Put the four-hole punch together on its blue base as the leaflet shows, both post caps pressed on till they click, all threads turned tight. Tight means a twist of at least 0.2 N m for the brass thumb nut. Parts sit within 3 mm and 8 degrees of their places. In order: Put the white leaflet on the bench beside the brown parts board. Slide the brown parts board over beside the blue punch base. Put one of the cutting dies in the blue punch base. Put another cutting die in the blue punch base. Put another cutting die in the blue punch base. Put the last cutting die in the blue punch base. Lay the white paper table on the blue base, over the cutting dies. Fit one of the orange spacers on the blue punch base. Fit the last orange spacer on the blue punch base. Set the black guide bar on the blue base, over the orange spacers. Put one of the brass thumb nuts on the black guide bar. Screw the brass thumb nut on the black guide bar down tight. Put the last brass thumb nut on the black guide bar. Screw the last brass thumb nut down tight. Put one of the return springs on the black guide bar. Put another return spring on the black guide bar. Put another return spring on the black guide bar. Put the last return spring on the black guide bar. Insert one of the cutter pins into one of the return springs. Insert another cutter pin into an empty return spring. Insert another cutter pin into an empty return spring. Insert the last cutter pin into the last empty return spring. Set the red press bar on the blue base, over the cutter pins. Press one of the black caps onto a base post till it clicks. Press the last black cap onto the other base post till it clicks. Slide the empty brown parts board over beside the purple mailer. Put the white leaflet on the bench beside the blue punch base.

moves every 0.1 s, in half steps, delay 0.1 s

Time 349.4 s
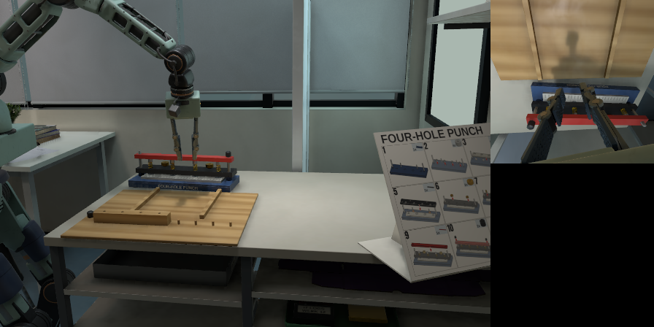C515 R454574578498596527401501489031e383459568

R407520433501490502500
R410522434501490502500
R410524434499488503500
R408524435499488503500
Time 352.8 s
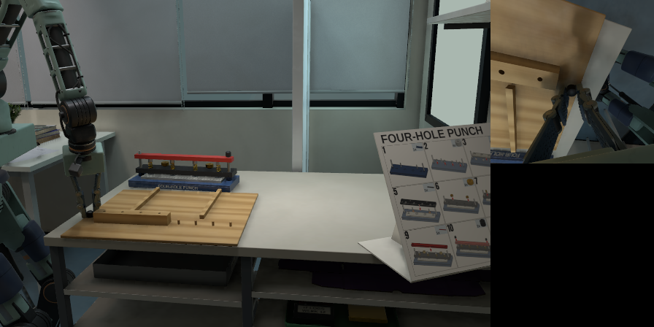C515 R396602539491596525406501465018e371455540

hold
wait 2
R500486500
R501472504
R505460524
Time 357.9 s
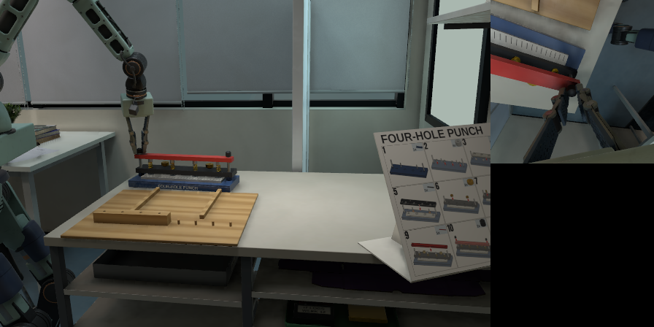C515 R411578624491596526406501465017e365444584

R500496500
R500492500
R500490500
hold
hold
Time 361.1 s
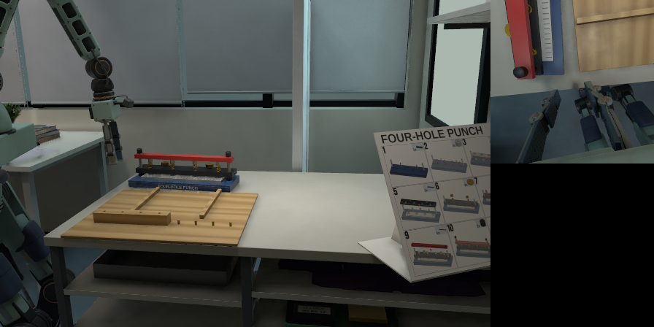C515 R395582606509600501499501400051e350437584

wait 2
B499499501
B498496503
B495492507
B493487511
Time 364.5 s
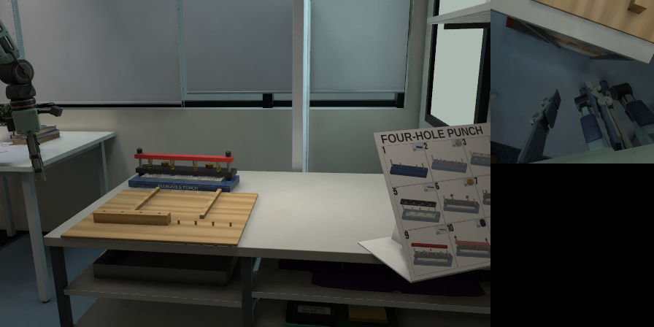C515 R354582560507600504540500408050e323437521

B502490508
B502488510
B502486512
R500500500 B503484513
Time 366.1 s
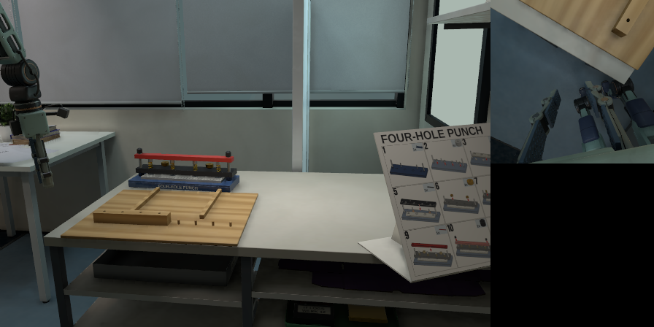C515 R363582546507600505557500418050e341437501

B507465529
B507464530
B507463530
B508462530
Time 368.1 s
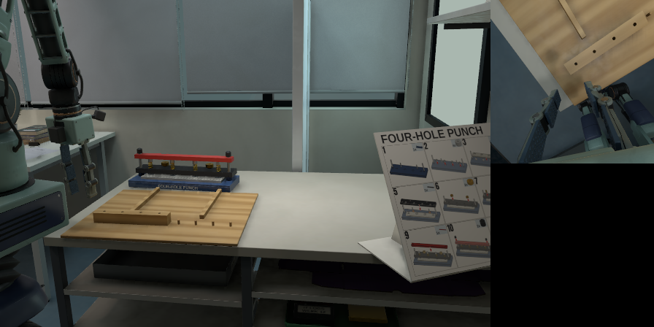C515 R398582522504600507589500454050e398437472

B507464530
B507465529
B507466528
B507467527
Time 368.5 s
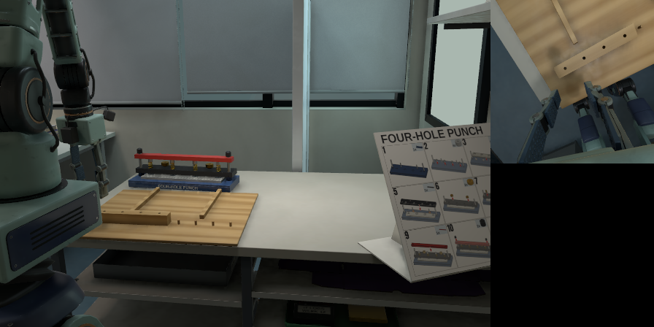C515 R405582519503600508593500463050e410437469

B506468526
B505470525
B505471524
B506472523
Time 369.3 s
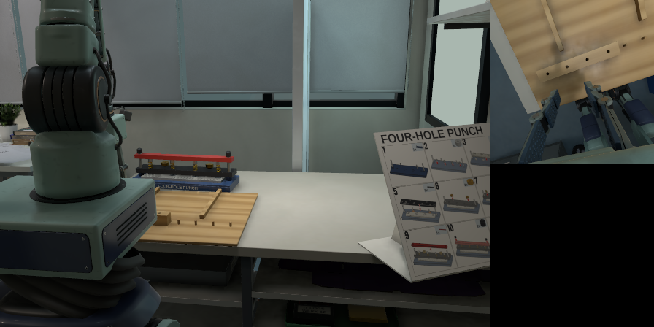C515 R417582517502600508597500476050e429437468

B504480516
B503482514
B503484513
B503486511
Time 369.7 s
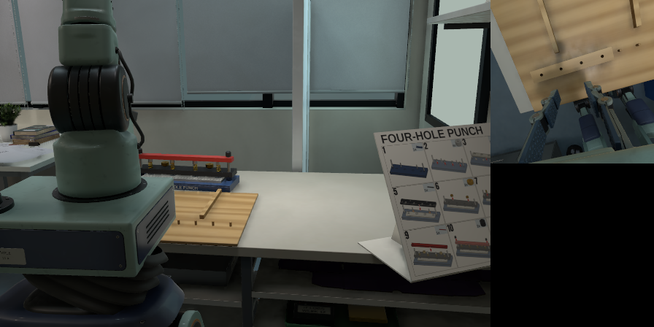C515 R421582516501600508598500481051e436437468

B502488510
B501490508
B501492506
B501494505
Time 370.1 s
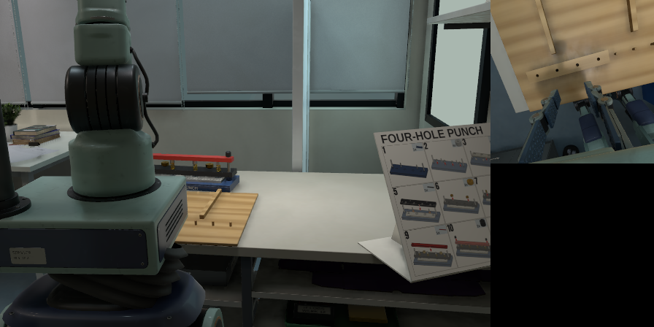C515 R424582516501600508599500484050e440437468

B501496504
hold
hold
R499500503500500500474
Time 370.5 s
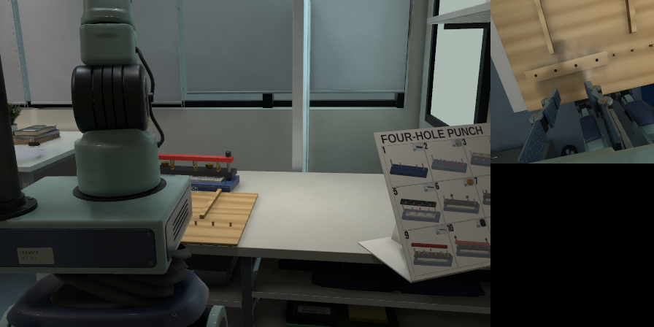C515 R425582516501600508599500485050e441437469

R498504518
R496508538498500501500
R492516568496502500500
R489522592496502500500
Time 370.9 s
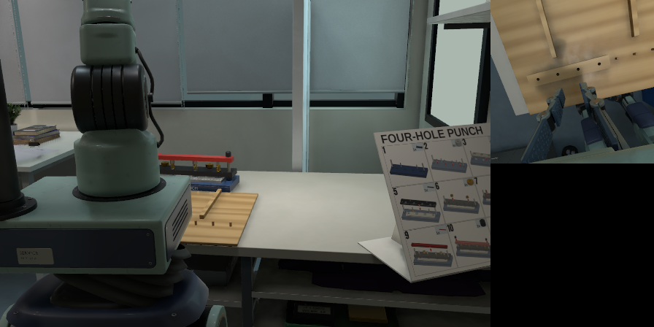C515 R424582518501600508599500485033e441438472

R488524595496502501500
R491524581496502501500
R493520554
R496518529
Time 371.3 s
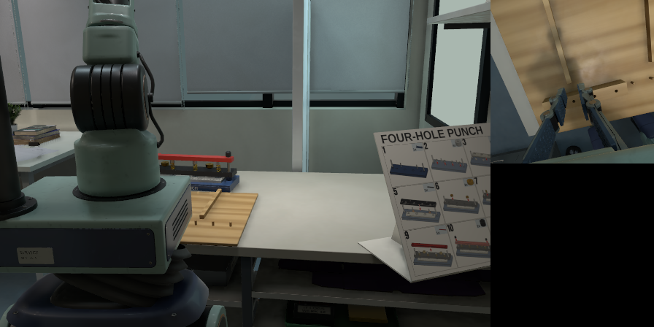C515 R422587537500600504599500484024e440448487

R498508511
R499502503
hold
hold
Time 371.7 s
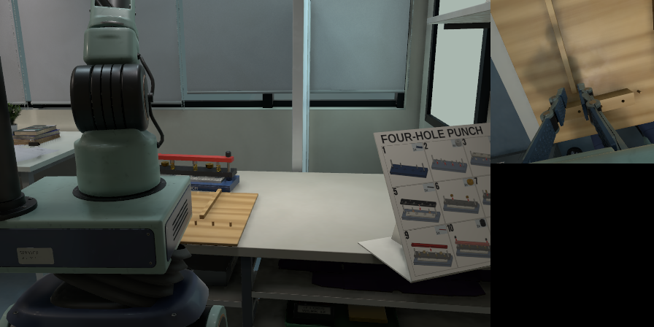C515 R421590543500600503599500483024e440451490

hold
hold
hold
R500510500
R501524502498500501500
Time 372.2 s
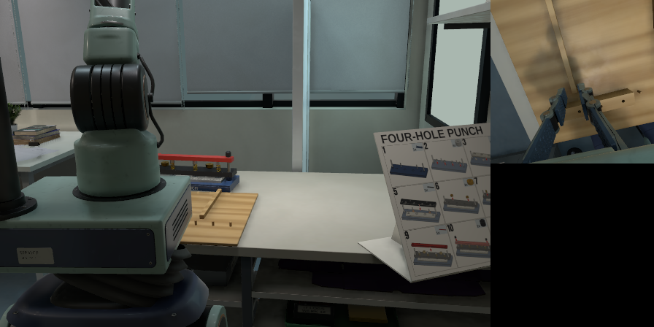C515 R421590543500600504599500483024e440450490

R501536502
R501542502
R500540500
R501532502
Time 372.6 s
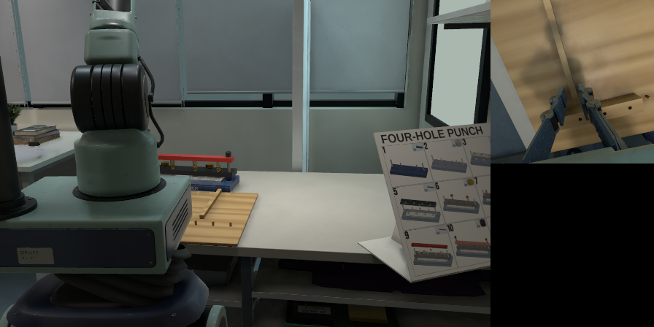C515 R421598543500600503599501483024e439455495

R503522501
R500514500
R500506500
hold
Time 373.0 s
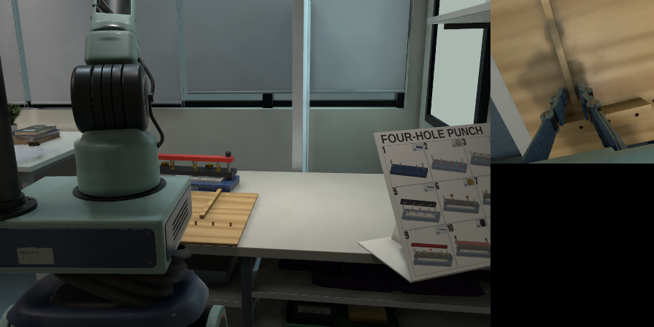C515 R421602543500600503599501483024e438458498

hold
R500500500500500500476
hold
hold
hold
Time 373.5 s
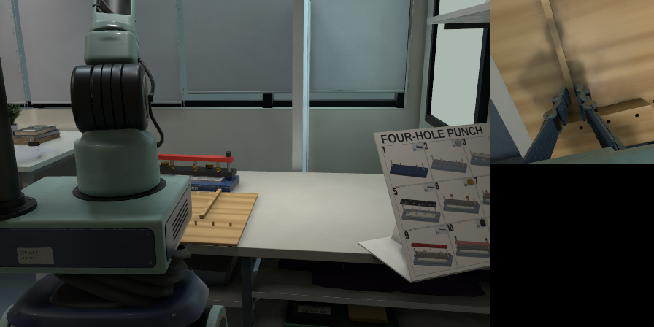C515 R421602543500600503599501483017e438458498

hold
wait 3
R503498497500498500500
R508496493
R518496485500494500500
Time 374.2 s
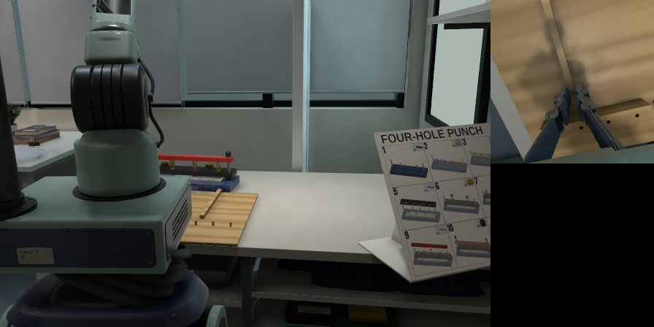C515 R421602543500600503599501484012e438458498

R528496478500492500500
R540496471500490500500
R548496464500488500500
R557496459499484498500
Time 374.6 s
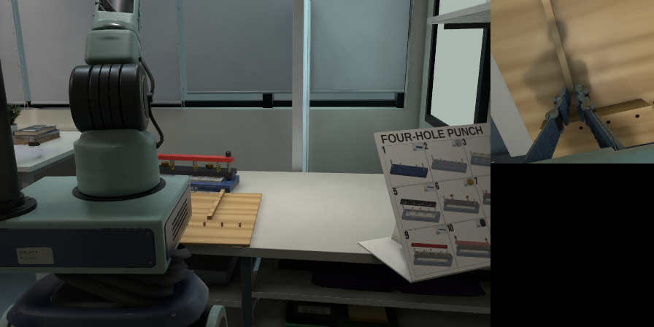C515 R426602539499600504599502489012e442456496

R561496457499482498500
R566498459497482499500
R569498462499484498500
R571498468499484498500
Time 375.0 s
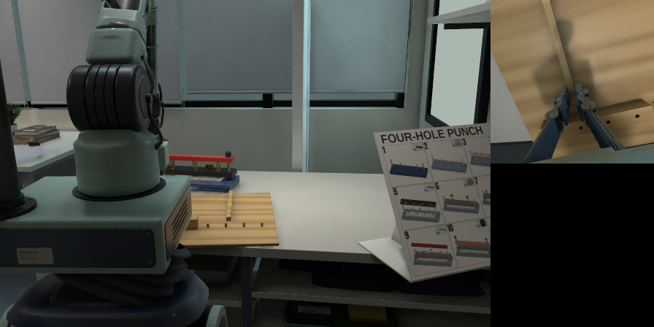C515 R439602530498600504600502501012e450453493

R569498473499484498500
R563498480499486498500
R556498485499488498500
R549498489499490496500
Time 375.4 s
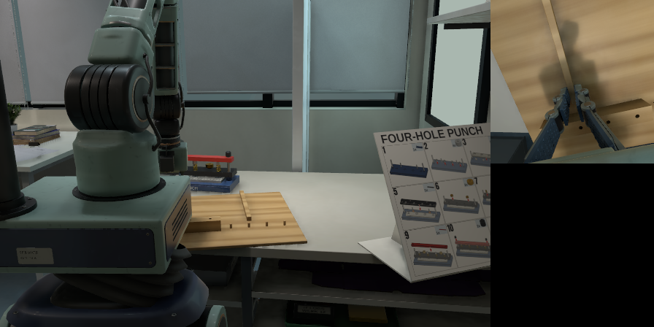C515 R452602525498600504599502511012e460451490

R539498496
R529498497499496498500
R521498498
hold
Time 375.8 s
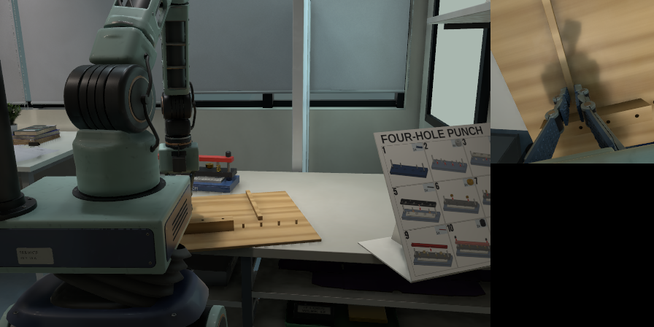C515 R458602524498600504599501514012e465451489

R507498502499498498500
hold
hold
R507498502500498500500
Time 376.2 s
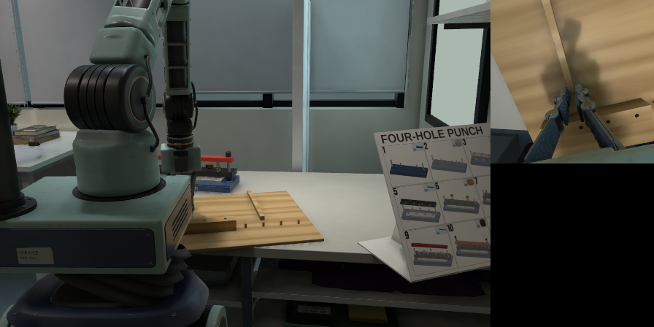C515 R459602524498600503599501515012e465451489

R513500499
R525500499500496500500
R539500500500494500500
R556500502500492500500
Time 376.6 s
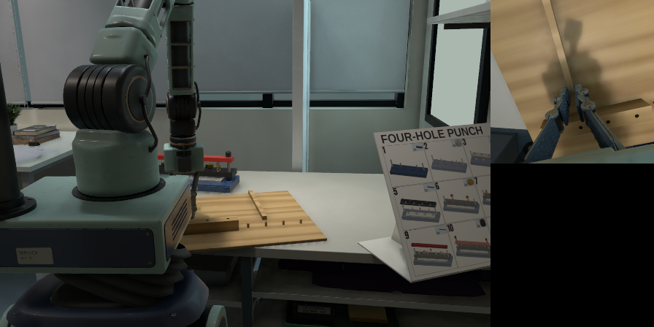C515 R462602524497600503599502516012e468451488

R569500501502490499500
R579500504501490497500
R582500507501490497500
R587500509501490497500
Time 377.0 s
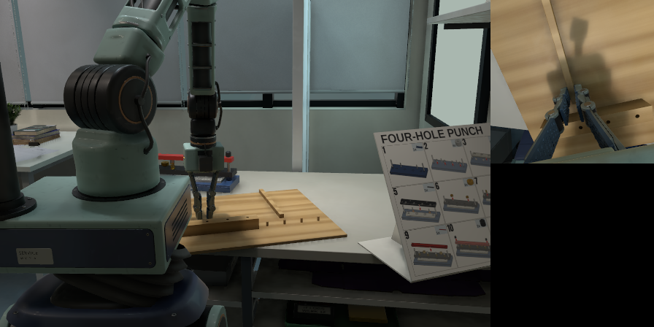C515 R474602524497600503598502522012e478452485

R588500511501490497500
R582498511502492499500
R582498513504494499500
R585500514503494497500
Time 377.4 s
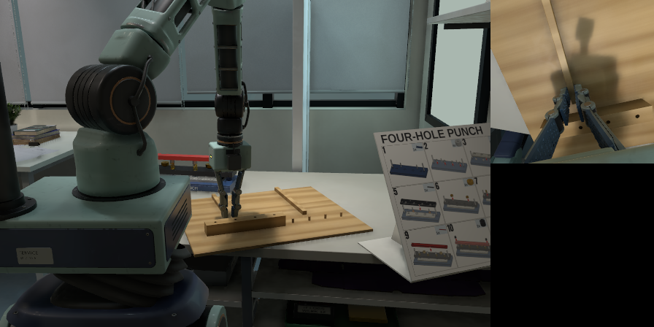C515 R489602526496600503596503527012e489455481

R584500517501494497500
R586498518500494496500
R583498519e539524485
R582498522501498497500e541526484
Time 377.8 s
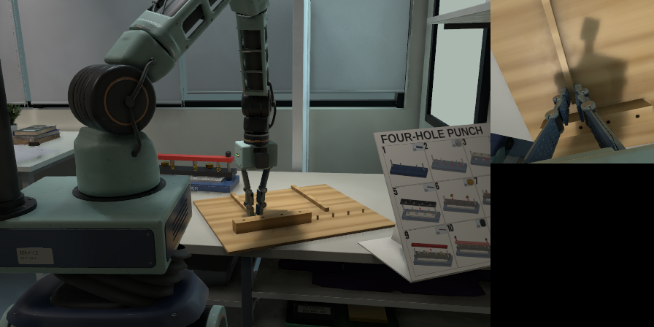C515 R507602529496600503595502532012e499460478

R585498525503498497500e535526491
R580500524
R581500526
R580498529
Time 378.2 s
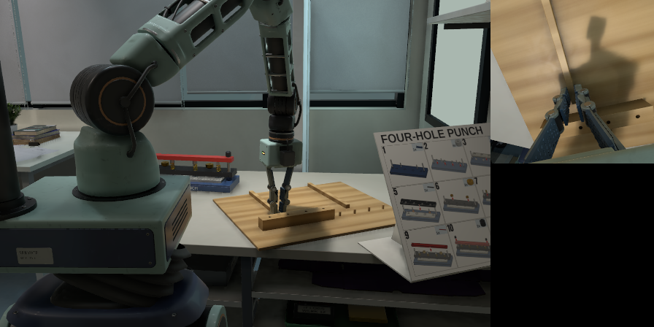C515 R522602533495600503594503534012e507466476

R584498529
R580498529501504497500
R580498529503506497500
R576498530503506497500
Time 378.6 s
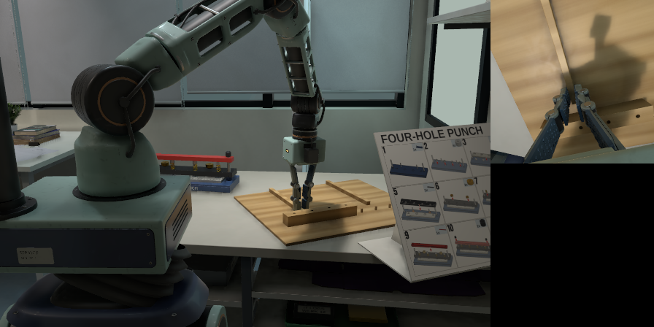C515 R536602538496600503594503534012e513474476

R574498529501506497500
R573498527501508497500
R577498528503510497500
R577500528503510497500
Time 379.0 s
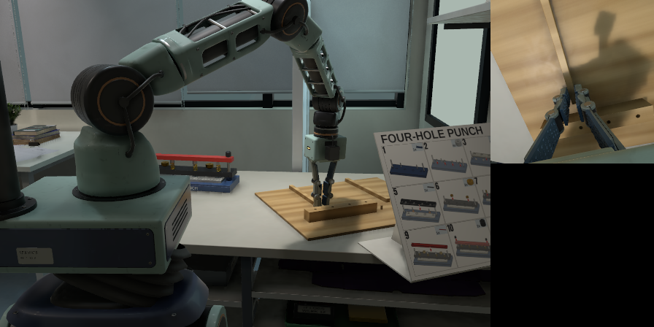C515 R553602545496600503595503530012e517484479

R573500527503512497500
R567498523501512497500
R559498520501512497500
R547498516501510497500
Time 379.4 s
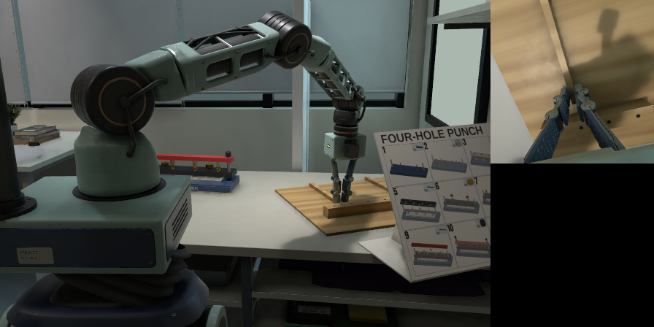C515 R567602550496600504597503525012e520497483

R537498513501508497500
R530498510
R522498507501506497500
R512498504
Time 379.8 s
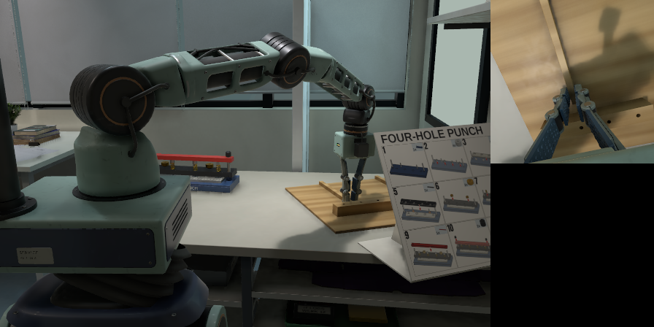C515 R573602552497600504598502522012e520507486

hold
hold
R501502502500502500500
R501504502500500500500
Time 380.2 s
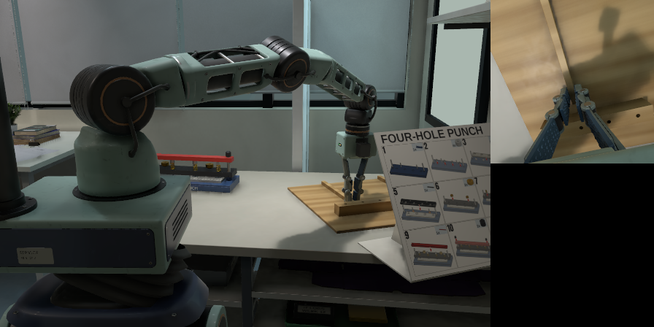C515 R574602552497600504598502522012e519509487

hold
R499504503500500500512
hold
hold
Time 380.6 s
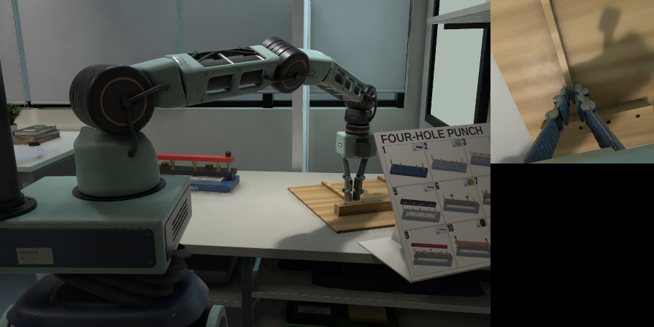C515 R574602553497600504597502522015e519510487

hold
hold
hold
R501486502
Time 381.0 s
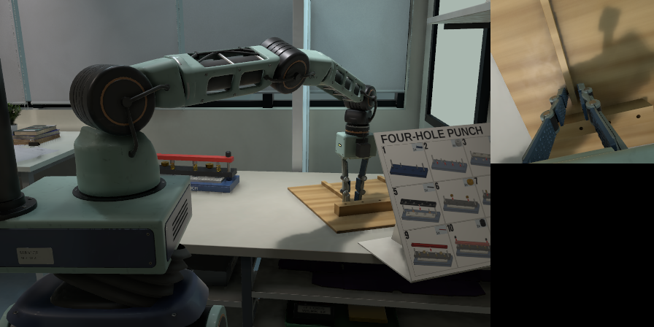C515 R574602553497600504598502522024e519510487

R500464500
R502430493504504499500
R506404483507510495500
R513388467512520491500
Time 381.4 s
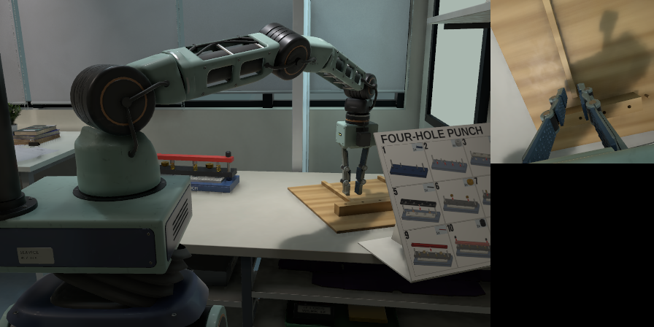C515 R574591552498600506598501520024e519503485

R514390454515526488500e492366419
R515396440518534485500
R520402434518540480526
R522408429518544476500
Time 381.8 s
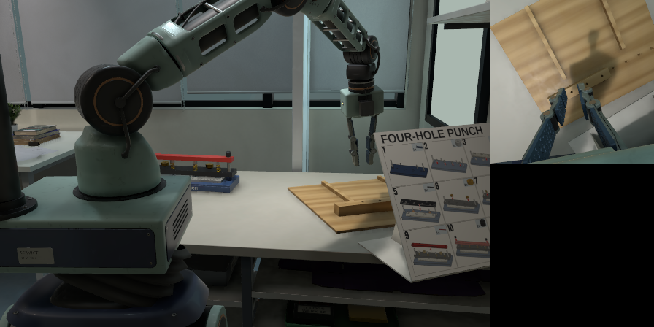C515 R578568541512598517599488497024e517473469

R527414425518548474500
R529418420517552472500
R533426419514554469500
R537434419508558467500
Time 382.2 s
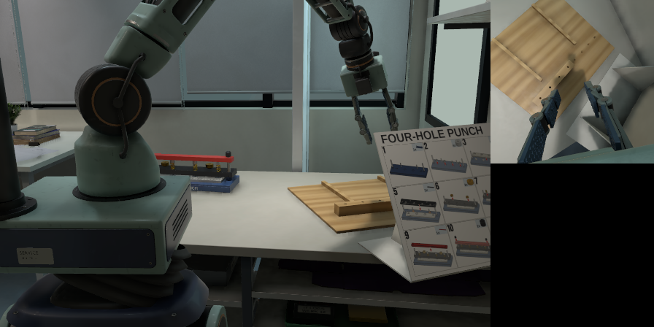C515 R584549525539590521587471459050e501450458

R543440419506562466500
R552450419505562464500
R560462423501560465500
R562484439499548470500e491526566
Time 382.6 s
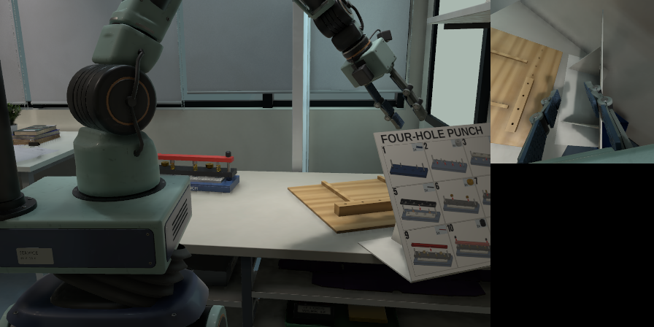C515 R594538507566575502551458425050e484442464

R560502455496534478500e512536558
R545514472496520489500
R528514489498508494500
R513508495
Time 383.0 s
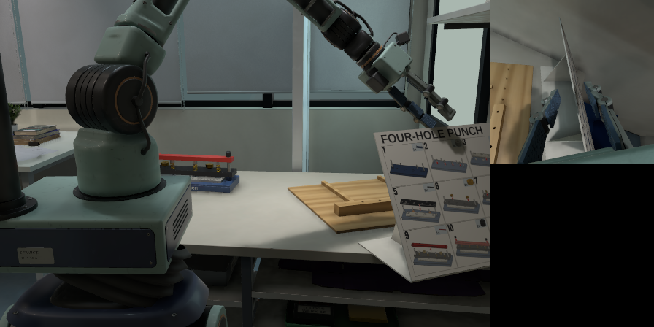C515 R604538498573567487528453416050e485448474

hold
R501502502
hold
hold
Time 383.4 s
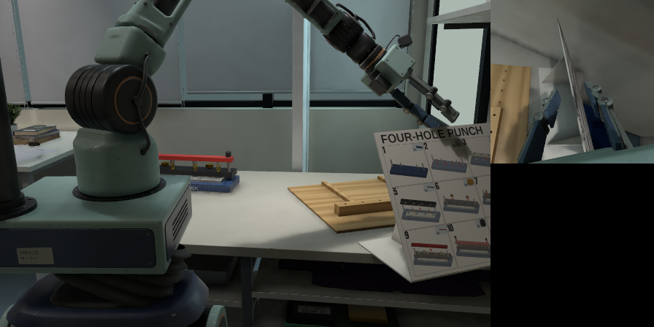C515 R606539498573566485527452416050e486450476

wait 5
R498500501
hold
hold
hold
R508504499500502500500
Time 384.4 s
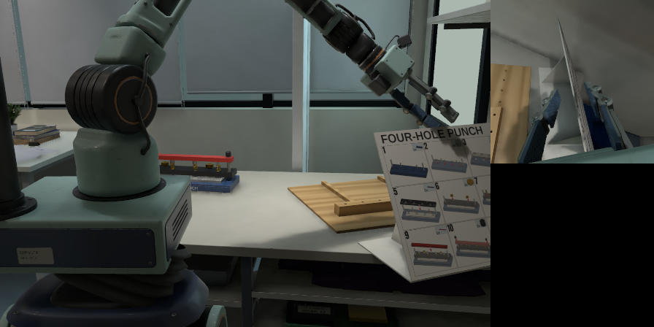C515 R606540498574566485527452416050e486450476

R516510496
R523518493
R528520494
R526520494
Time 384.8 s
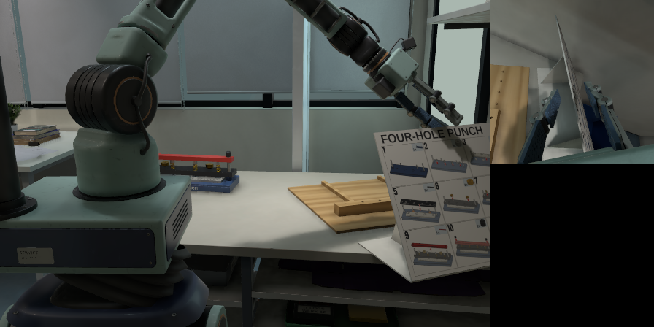C515 R609542497573566485526452416050e488452477

R519516495
R511510496
R508506499
hold
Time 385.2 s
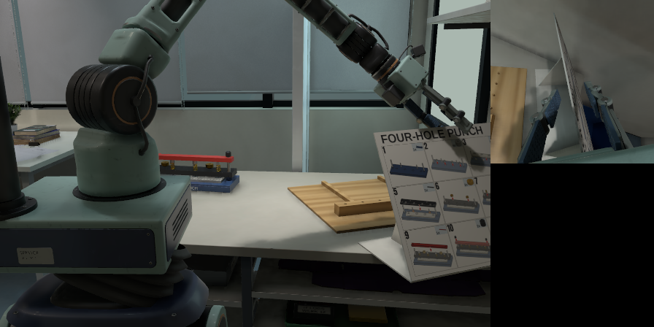C515 R613545496573566485526452416050e492455478

hold
R499500498500500500460
R500500500500500500460
R500500500500500500460
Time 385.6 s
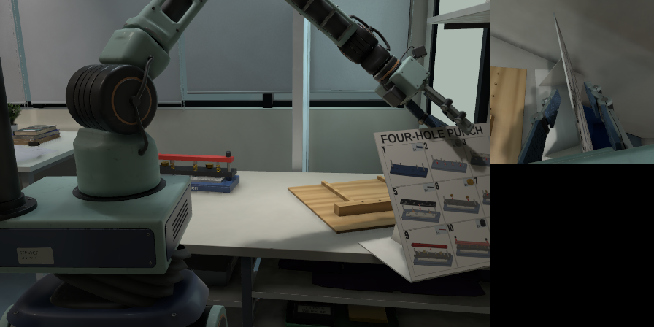C515 R614546496573566485526452416049e493455478

R500500500500500500460
hold
hold
hold
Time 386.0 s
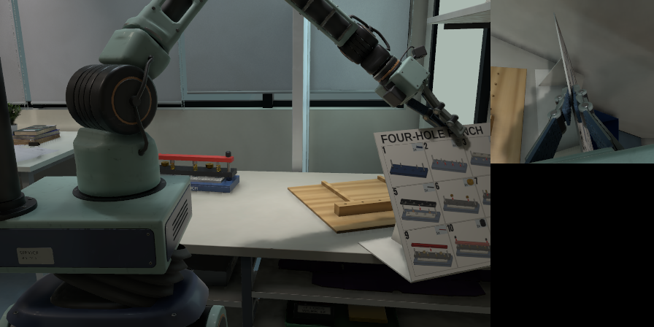C515 R614546496573566485526452416006e493455478

hold
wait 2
R500490500
R500478500
R500462500
